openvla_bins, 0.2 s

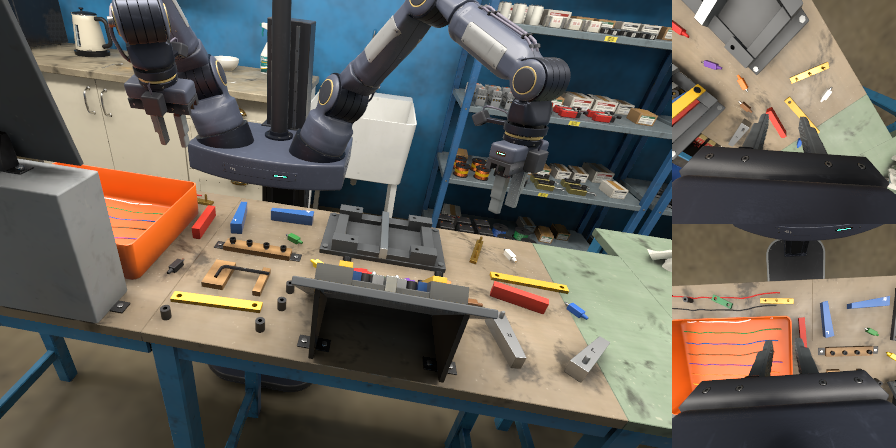R -325 -171 766, -8 69 72, 99 13 -2, 31. L 322 -40 730, -5 88 47, 82 -24 53, 43. Base. Camera 487, 10 -85 -52

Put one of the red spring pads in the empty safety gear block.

140 166 143 141 129 127 71 140 170 120 129 93 102 71 128 128 128
